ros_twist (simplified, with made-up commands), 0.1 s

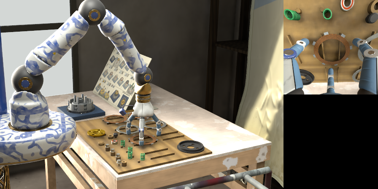R 497 38 37, 1 0 -100, 29 96 1, 125, tips 0 -71 147, 62 35 147, -61 35 147. Base. Camera 144 -1590 708, 20 94 -29, 98 -21 1

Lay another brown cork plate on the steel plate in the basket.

twist: {linear: {x: -0.002, y: 0.001, z: -0.041}, angular: {x: 0.00, y: 0.00, z: 0.00}}
gripper: {position: 0.125}
thumb: {thumb_x: 0.000, thumb_y: 0.000, thumb_z: 0.000}
index: {index_x: 0.000, index_y: 0.000, index_z: 0.000}
middle: {middle_x: 0.000, middle_y: 0.000, middle_z: 0.000}
cmd_vel: {linear: {x: 0.000, y: 0.000}, angular: {z: 0.00}}
